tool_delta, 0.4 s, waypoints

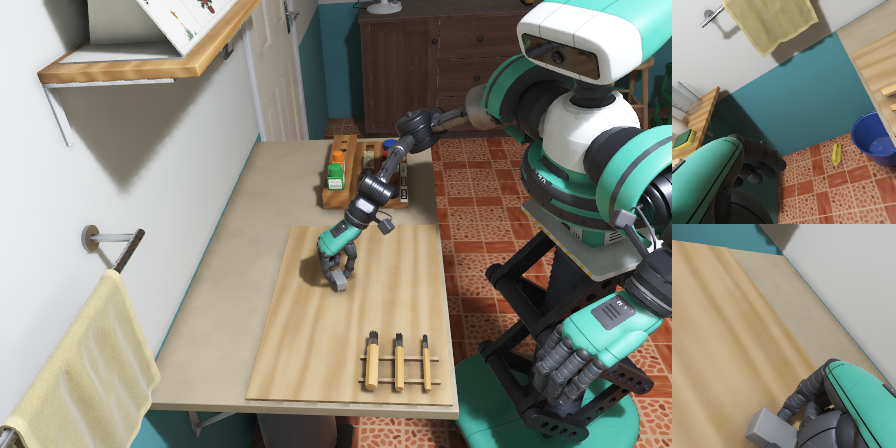R -57 817 945, -1 100 0, -94 -1 -33, 10, tips 15 29 124, 15 64 125, 6 44 70, -10 40 62, -21 40 56. L 273 595 467, 0 100 1, 97 0 24, 85, tips 15 3 125, 21 -97 125, 4 -97 125, -12 -97 122, -28 -98 106. Base. Camera 857, -5 58 81, 100 8 0

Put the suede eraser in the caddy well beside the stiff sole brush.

R428461471498499506490t502522493i504478492m500500495r500501495l500501497 L500500500500500500499i500500500m500500500r500501500 B500500500
